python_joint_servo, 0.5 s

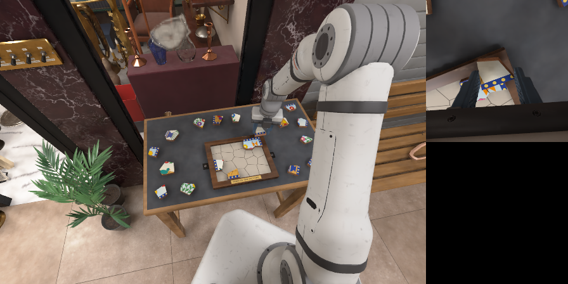R joints -25 38 109 0 33 5, 522 219 72, 1 1 -100, 34 -94 0, 47. Torso joints 501. Base. Head 26 57. Camera -13 182 739, 49 24 -84, 44 -90 0
arm.servo_j([-0.442, 0.658, 1.903, 0.003, 0.572, 0.096])
arm.gripper.move(0.047)
torso.move(0.501)
base.move(0.000, 0.000, 0.000)
head.move(0.460, 0.988)

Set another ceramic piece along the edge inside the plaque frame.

arm.servo_j([-0.432, 0.579, 2.077, 0.000, 0.485, -0.698])
arm.gripper.move(0.042)
head.move(0.457, 0.988)
